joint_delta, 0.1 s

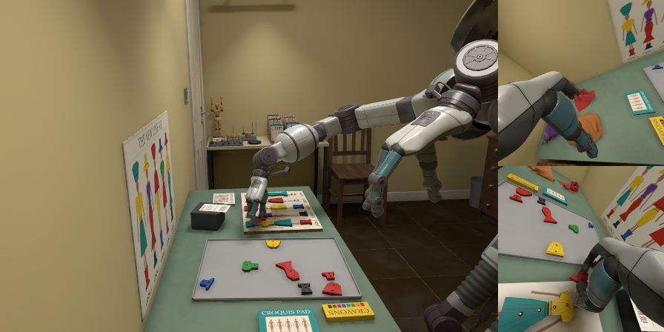R joints 93 59 -86 88 108 -44 -48, 746 -300 52, 1 3 -100, 46 89 3, 14, tips 24 34 133, 26 82 134, 9 55 79. L joints 105 94 -59 141 71 -86 66, 498 416 403, 3 1 -100, -94 -35 -3, 119, tips 22 14 152, 30 -130 154, 6 -130 154. Torso joints 459. Base. Camera 783 1053 645, -1 -96 -26, -100 1 -2

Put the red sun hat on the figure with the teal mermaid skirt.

R495537498491490535548486t501505499i500496499m500500500 L498500498500498500500500 T501 B500500500
